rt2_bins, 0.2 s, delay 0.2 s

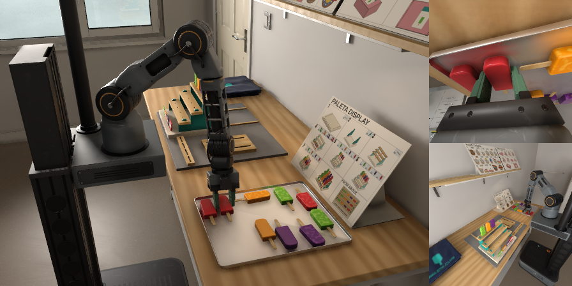R 350 -190 23, -2 -26 -97, 100 -3 -2, 39. Base. Camera 67 -1210 775, 21 87 -45, 97 -25 -1

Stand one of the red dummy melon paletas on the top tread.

0 129 134 137 125 128 125 175 128 128 128
